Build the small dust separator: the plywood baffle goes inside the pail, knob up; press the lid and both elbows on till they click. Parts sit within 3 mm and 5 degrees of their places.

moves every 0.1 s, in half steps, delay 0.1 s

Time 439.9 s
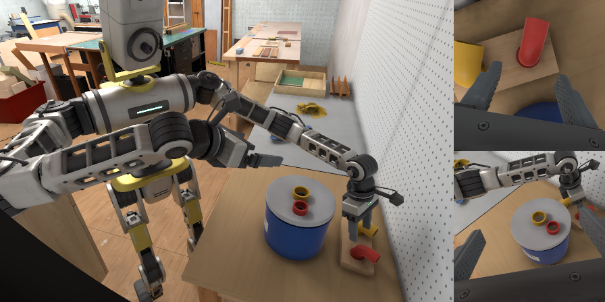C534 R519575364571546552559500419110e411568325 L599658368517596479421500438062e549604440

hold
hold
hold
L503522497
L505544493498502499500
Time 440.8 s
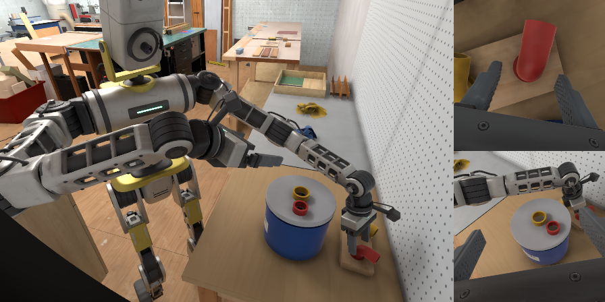C534 R519575364571546552559500419110e411568325 L601671366517596478420500439062e545606431

L502520496
hold
hold
L502500501500500500460
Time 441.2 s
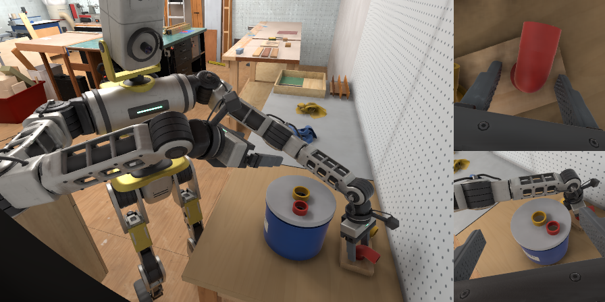C534 R519575364571546552559500419110e411568325 L601674365517596478420500440062e544606429

L500500500500500500460
L500498500500500500460
L500500500500500500469
hold
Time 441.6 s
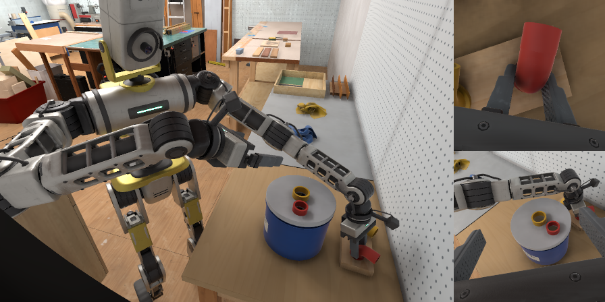C534 R519575364571546552559500419110e411568325 L601674366517596478420500440031e544606429

hold
hold
L500480500
L500458500500498500500
L502438501500494500500
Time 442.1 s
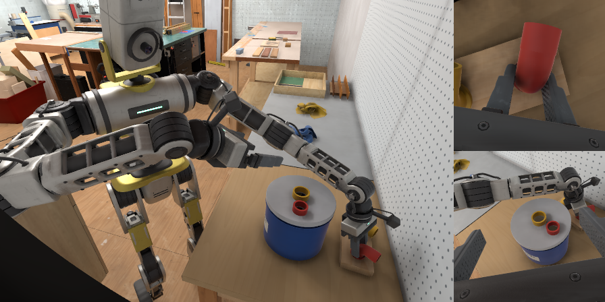C534 R519575364571546552559500419110e411568325 L601670365517596478420500440031e545605431

L501426498500488500500
L497412497500482500500
L491400494499476502500
L484396496499474502500e511476505
